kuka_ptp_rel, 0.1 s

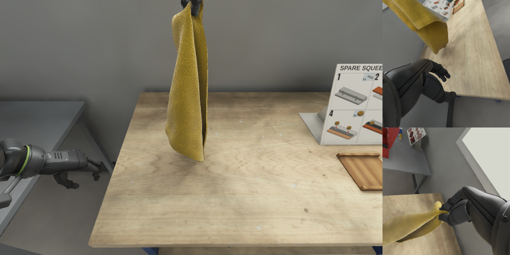R joints 137 21 -99 77 120 -72 18, 502 4 1348, 0 0 -100, 76 65 0, 0, tips 12 28 105, 20 40 105, 5 40 105, -8 36 47, -18 35 43. L joints 116 100 -118 138 97 -56 -19, 341 272 1011, 0 0 -100, -57 82 0, 34, tips 12 -16 104, 20 -62 105, 5 -62 105, -8 -34 56, -18 -33 50. Torso joints 747. Base. Head 0 46. Camera 132 3 1419, 70 0 -72, 0 -100 0

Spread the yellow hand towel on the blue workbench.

R: PTP_REL {A1 0.13, A2 -0.04, A3 -0.16, A4 0.03, A5 0.14, A6 0.09, A7 0.00}
L: PTP_REL {A1 0.00, A2 0.09, A3 0.01, A4 0.01, A5 0.02, A6 -0.03, A7 -0.07}
